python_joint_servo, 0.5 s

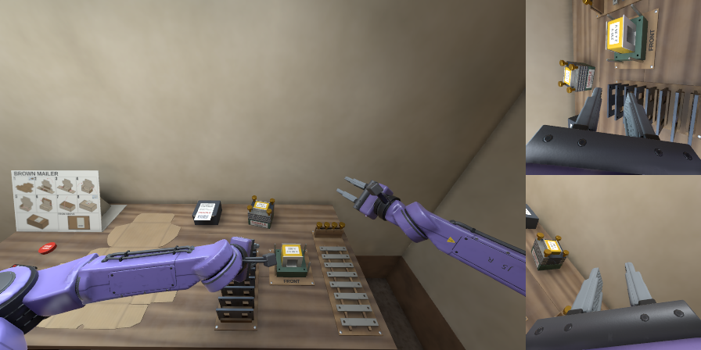R joints 69 100 109 126 29 15 6, 563 -363 1202, 95 26 -18, 30 -59 75, 36. L joints 86 33 89 125 26 82 -39, 459 -36 1065, 54 -37 -76, -72 28 -64, 36. Torso joints 831. Base. Camera 138 -15 1566, 82 -13 -56, -16 -99 0
right.servo_j([1.197, 1.746, 1.899, 2.191, 0.514, 0.255, 0.113])
right.gripper.move(0.036)
left.servo_j([1.500, 0.568, 1.560, 2.174, 0.457, 1.427, -0.675])
left.gripper.move(0.036)
torso.move(0.831)
base.move(0.000, 0.000, 0.000)

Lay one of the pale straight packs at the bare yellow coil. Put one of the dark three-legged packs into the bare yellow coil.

right.servo_j([0.897, 1.883, 2.091, 2.386, 0.974, 0.804, -0.520])
left.servo_j([1.472, 0.518, 1.464, 2.064, 0.813, 1.724, -0.727])
